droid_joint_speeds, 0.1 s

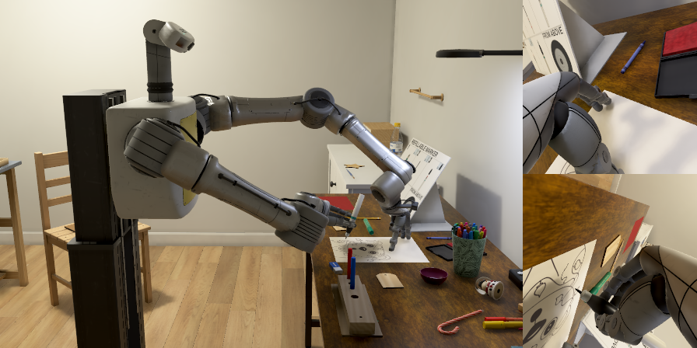R joints 62 1 -91 77 -14 -40 5, 586 320 65, 91 19 -36, -26 95 -16, 14, tips 16 34 134, 25 64 135, 7 65 135, -11 64 131. L joints 91 36 -123 61 -101 61 -65, 744 285 20, 1 2 -100, -49 -87 -3, 104, tips 9 10 133, 26 -113 135, 7 -113 135, -11 -44 71. Torso joints 674. Base. Camera 368 -1306 622, -4 97 -23, 100 4 -1

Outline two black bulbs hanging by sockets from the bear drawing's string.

[0.00, 0.00, 0.00, 0.00, 0.00, 0.00, 0.00, 1.00, 0.000, 0.000, 0.000, 0.000, 0.000, 0.000, 0.000, 0.000, 0.000, 0.000, 0.000, 0.000, -0.04, -0.02, -0.01, -0.02, -0.03, -0.02, 0.03, 0.00, 0.000, 0.000, 0.000, 0.000, 0.000, 0.000, 0.000, 0.000, 0.000, 0.000, 0.000, 0.000, 0.000, 0.000, 0.000, 0.00]
